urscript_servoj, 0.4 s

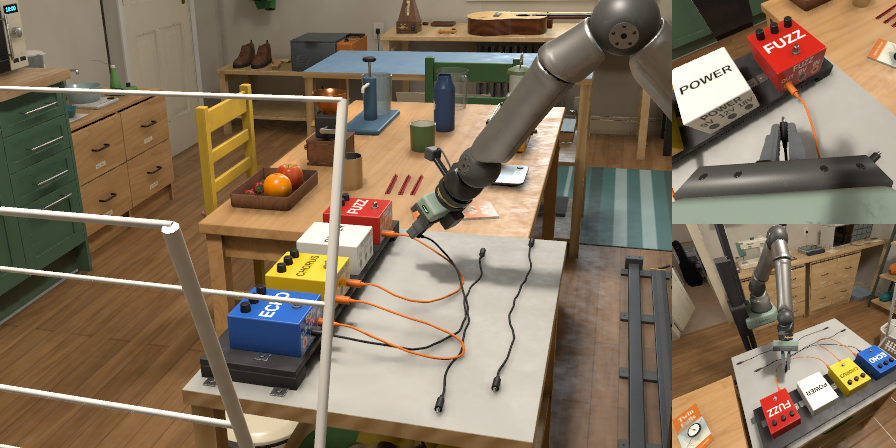R joints 64 36 -32 116 52 -6 -19, -33 -590 94, -34 -59 -73, -87 49 1, 11. Torso joints 486. Base. Camera 1487 -242 712, -88 -30 -36, -31 95 -4
servoj([1.1154, 0.6253, -0.5558, 2.0174, 0.9091, -0.1099, -0.3342])
rq_move(230)
set_torso([0.486])
set_base([0.000, 0.000, 0.0000])

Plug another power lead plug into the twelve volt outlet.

servoj([1.5942, 0.5761, 0.0203, 2.0247, 0.3322, -0.2174, -0.2688])
rq_move(255)
set_torso([0.487])
set_base([0.000, 0.000, 0.0001])
